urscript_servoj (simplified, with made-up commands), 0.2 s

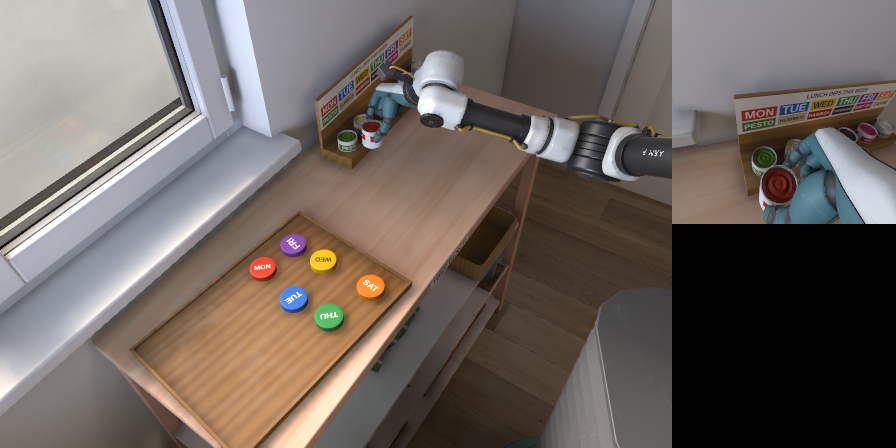R joints 20 50 90 25 -70 75, 540 -568 109, 41 20 -89, 43 -90 0, 26, tips 15 17 124, 15 72 125, 7 45 63, -10 42 56, -22 42 51. Torso joints 336. Base. Camera 403 375 848, 17 -66 -74, -98 -16 -8
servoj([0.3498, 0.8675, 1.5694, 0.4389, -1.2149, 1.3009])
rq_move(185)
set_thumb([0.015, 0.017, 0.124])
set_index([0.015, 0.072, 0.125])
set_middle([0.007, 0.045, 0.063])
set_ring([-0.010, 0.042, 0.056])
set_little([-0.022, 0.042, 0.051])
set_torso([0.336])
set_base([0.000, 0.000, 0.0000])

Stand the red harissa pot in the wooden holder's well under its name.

servoj([0.3803, 0.9028, 1.4516, 0.4074, -1.1983, 1.3567])
rq_move(225)
set_thumb([0.016, 0.032, 0.122])
set_index([0.017, 0.059, 0.122])
set_ring([-0.010, 0.042, 0.057])
set_little([-0.021, 0.041, 0.051])
set_base([0.000, 0.000, 0.0001])
